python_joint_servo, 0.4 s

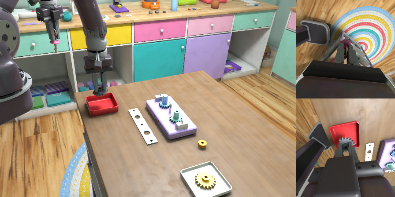R joints -19 44 33 79 1 25 -40, 450 -47 96, -1 0 -100, 85 -52 -1, 20. L joints 9 35 21 85 0 39 -99, 493 262 212, 0 0 -100, 100 0 0, 14. Torso joints 790. Base. Camera -119 -693 594, 68 50 -54, 61 -80 3
right.servo_j([-0.339, 0.767, 0.572, 1.371, 0.009, 0.444, -0.693])
right.gripper.move(0.020)
left.servo_j([0.159, 0.602, 0.373, 1.484, 0.002, 0.679, -1.734])
left.gripper.move(0.014)
torso.move(0.790)
base.move(0.000, 0.000, 0.000)

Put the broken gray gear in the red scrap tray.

right.servo_j([-0.338, 0.793, 0.576, 1.354, 0.015, 0.426, -0.699])
right.gripper.move(0.000)
left.servo_j([0.159, 0.603, 0.373, 1.483, 0.003, 0.680, -1.735])
left.gripper.move(0.009)
